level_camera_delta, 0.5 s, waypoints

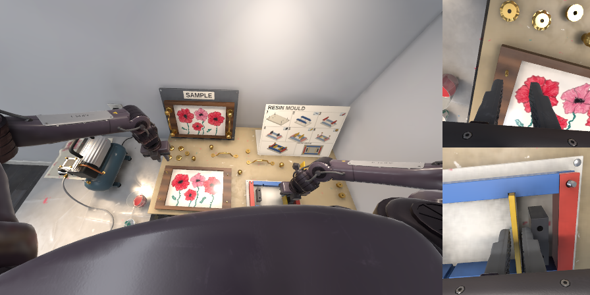R 314 736 178, 0 100 0, 100 0 -5, 13. L -283 647 325, 0 100 -1, 99 0 13, 30. Base. Camera 790, 0 86 52, 100 0 0

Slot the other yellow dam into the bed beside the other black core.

R549464548500509500502 L500500499 B500500500
